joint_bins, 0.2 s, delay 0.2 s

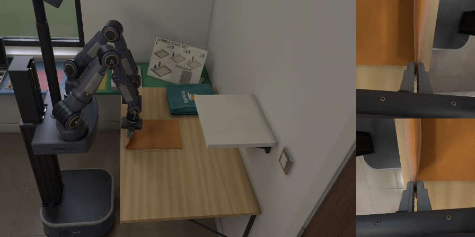R joints -41 51 -33 118 22 31 86, 349 -97 891, -15 5 -99, 99 0 -15, 4. L joints -33 49 -27 118 11 30 94, 355 109 891, -15 -5 -99, -99 1 14, 4. Torso joints 592. Base. Camera 337 -1443 2172, 16 75 -64, 99 -13 9

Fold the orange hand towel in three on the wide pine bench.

131 133 126 114 126 140 129 0 133 132 129 115 128 139 126 0 128 128 128 128
